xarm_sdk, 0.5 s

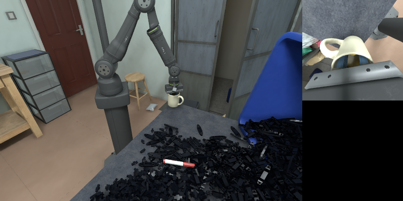R 105 405 755, 0 0 -100, 0 -100 0, 31. Camera 1006 122 1348, -84 12 -53, 17 98 -6
arm.set_servo_cartesian([105.4, 405.5, 755.1, 180.0, 0.0, 0.0])
arm.set_gripper_position(238)

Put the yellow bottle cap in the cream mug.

arm.set_servo_cartesian([105.3, 405.5, 768.1, 180.0, 0.0, 0.0])
arm.set_gripper_position(354)
